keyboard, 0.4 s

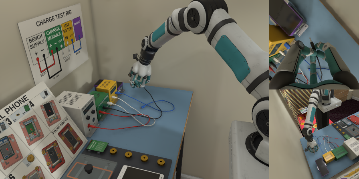R -13 585 1075, -30 94 16, 82 34 -46, 0, tips 0 -1 128, 14 -4 148, 9 9 132, -9 6 132, -18 -6 147. Base. Camera 647, -2 50 87, 100 4 0

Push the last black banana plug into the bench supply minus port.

> d1 r12 s17 k1 q1 x1
